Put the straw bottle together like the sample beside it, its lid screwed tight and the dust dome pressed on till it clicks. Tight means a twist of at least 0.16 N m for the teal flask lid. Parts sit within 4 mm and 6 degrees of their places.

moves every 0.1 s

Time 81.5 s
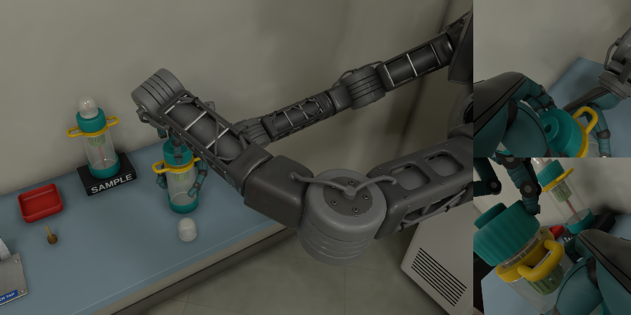C540 R461659422457534416411500545069t515506624i521591626m504589625r488589622e582638496 L463633427500600500519500402055t515489624i524419625m507418625r490457557e531596342

R500500500t500505500i500497500m500495500r500495500
Rt499500500i500497500m500495500r500495500
Rt500499500i500496500m500495500r500495500
Rm500495500r500495500
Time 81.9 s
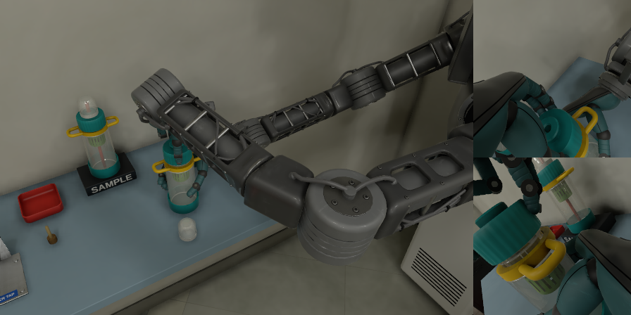C540 R461659422457534416411500545062t515507624i521587626m504582625r488582622e582638495 L463633427500600500519500402055t515489624i524419625m507418625r490457557e531596342

Ri500496500m500495500r500495500
Ri500496500m500495500r500501500
Ri500496500m500495500r500501500 L500500500501501500500
Ri500496500m500501500 L500501500501506500500
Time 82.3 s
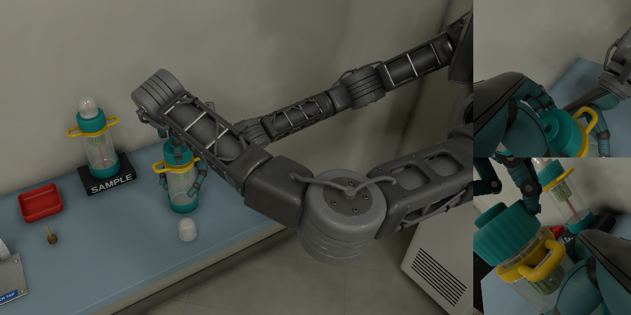C540 R461659422457534416411500545058t515506624i521581626m504578626r488582622e582638495 L463633427500600501518501402055t515489624i524419625m507418625r490457557e531596342

Ri500495499 L500502500500513500500
Ri500495499 L500503500500522500500
Ri500495500m500499500 L500503500500531500500
Ri500496500 L499502500500538500500t503470494m499515497r500499499
